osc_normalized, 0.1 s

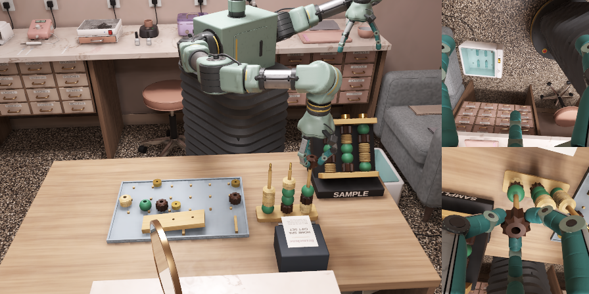R 619 -233 202, 0 0 -100, -81 -58 0, 29, tips 0 -21 146, 19 11 146, -21 12 146. L 351 286 339, 0 0 -100, 0 -100 0, 142, tips 0 82 147, 71 -41 147, -71 -41 147. Base. Camera 1208 -1007 859, -66 52 -54, 62 78 -2

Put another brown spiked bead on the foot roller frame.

[0.000, 0.005, -0.079, 0.000, 0.000, 0.000, 0.81, 0.000, 0.000, 0.000, 0.000, 0.000, 0.000, 0.000, 0.000, 0.000, -0.002, 0.001, 0.001, 0.000, 0.000, 0.000, -1.00, 0.000, 0.000, 0.000, 0.000, 0.000, 0.000, 0.000, 0.000, 0.000, 0.000, 0.000, 0.000]
